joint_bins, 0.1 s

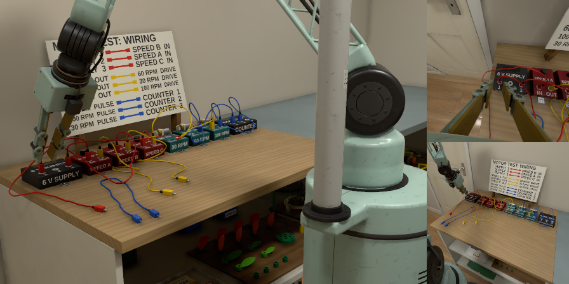R joints -35 32 122 78 -12 -46, 716 399 105, 50 10 -86, 2 -99 -10, 30. Torso joints 47. Camera -522 988 489, 69 -67 -27, -70 -71 -2

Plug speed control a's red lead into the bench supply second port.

131 123 129 126 136 130 43 128
